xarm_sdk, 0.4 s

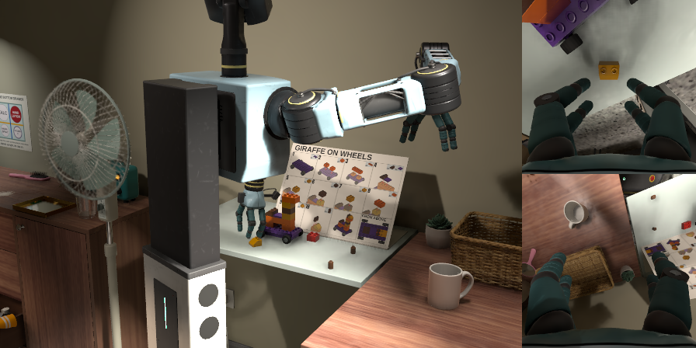R 491 -256 388, 0 0 -100, 0 100 0, 112, tips 19 -66 131, 19 66 131, -19 66 131, -19 -66 131. L 278 227 52, -11 3 -99, -25 -97 0, 48, tips 19 32 131, 19 -33 131, -19 -32 131, -19 32 131. Base. Camera -842 -1188 721, 61 75 -26, 77 -64 0
right.set_servo_cartesian([491.2, -256.0, 387.7, -180.0, -0.1, 180.0])
right.set_gripper_position(850)
right.move_thumb(18.6, -65.8, 131.2)
right.move_index(18.6, 65.7, 131.2)
right.move_middle(-18.6, 65.7, 131.2)
right.move_ring(-18.6, -65.7, 131.2)
left.set_servo_cartesian([278.2, 227.0, 52.2, 180.0, 6.3, -14.2])
left.set_gripper_position(365)
left.move_thumb(18.8, 31.6, 131.4)
left.move_index(18.6, -32.6, 131.0)
left.move_middle(-18.6, -32.0, 131.2)
left.move_ring(-18.6, 32.0, 131.2)
base.move(0.0, 0.0, 0.0)

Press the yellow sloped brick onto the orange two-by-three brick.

right.set_servo_cartesian([491.1, -255.8, 387.7, -180.0, 0.0, 180.0])
left.set_servo_cartesian([278.9, 229.2, 24.7, 180.2, 6.0, -14.3])
left.set_gripper_position(245)
left.move_thumb(18.8, 22.6, 131.4)
left.move_index(18.6, -24.8, 131.0)
left.move_middle(-18.6, -24.2, 131.2)
left.move_ring(-18.6, 24.2, 131.2)
base.move(0.2, 0.0, 0.0)
